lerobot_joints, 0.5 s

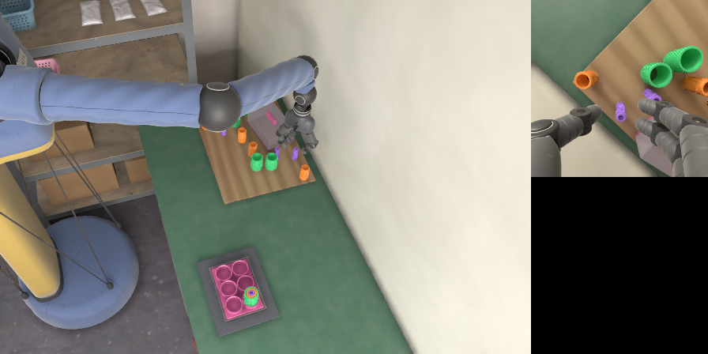R joints 91 28 -114 65 -69 11 -1, 947 -283 981, -1 0 -100, -64 77 1, 49, tips 0 -36 177, 15 35 178, -15 35 178. Torso joints 892. Camera 335 -1280 2363, 26 53 -81, 92 -38 5
{"j1.pos": 90.9, "j2.pos": 27.6, "j3.pos": -114.2, "j4.pos": 64.7, "j5.pos": -68.8, "j6.pos": 10.8, "j7.pos": -0.7, "grip.pos": 32, "thumb_x.pos": 0.0, "thumb_y.pos": -36.2, "thumb_z.pos": 176.5, "index_x.pos": 15.2, "index_y.pos": 35.0, "index_z.pos": 177.8, "middle_x.pos": -15.2, "middle_y.pos": 34.7, "middle_z.pos": 178.1, "t1.pos": 892.0}

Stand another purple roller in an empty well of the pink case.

{"j1.pos": 89.5, "j2.pos": 24.8, "j3.pos": -114.3, "j4.pos": 60.9, "j5.pos": -67.8, "j6.pos": 11.1, "j7.pos": -1.2, "grip.pos": 32, "thumb_x.pos": 0.0, "thumb_y.pos": -36.2, "thumb_z.pos": 176.4, "index_x.pos": 15.2, "index_y.pos": 35.3, "index_z.pos": 178.6, "middle_x.pos": -15.2, "middle_y.pos": 35.2, "middle_z.pos": 178.0, "t1.pos": 894.0}
